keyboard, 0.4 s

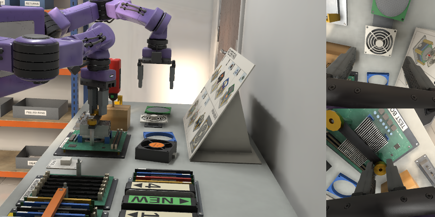R -179 324 1250, 0 100 0, -86 0 52, 25. L -13 280 1455, 0 100 -1, 100 0 -2, 94. Base. Camera 415, 1 24 97, 100 -4 0

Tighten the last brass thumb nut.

R> q5 z15
